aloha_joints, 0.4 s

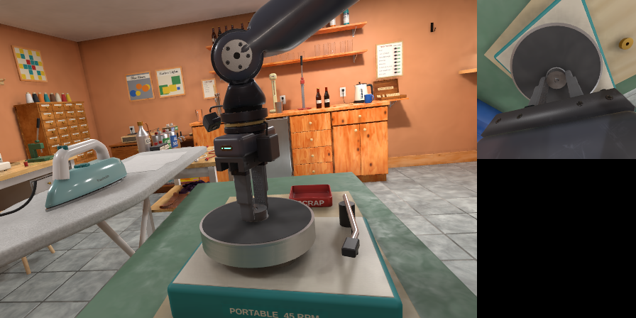R joints -28 54 66 0 61 -150, 552 258 139, 0 -1 -100, -3 -100 1, 37. Torso joints 538. Base. Camera 350 627 303, 50 -84 -20, -86 -49 -12
[-0.484, 0.936, 1.144, -0.007, 1.061, -2.625, 0.33, 0.538, 0.000, 0.000, 0.000]

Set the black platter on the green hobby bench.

[-0.451, 0.831, 1.142, -0.007, 1.169, -2.622, 0.00, 0.538, 0.000, 0.000, 0.000]
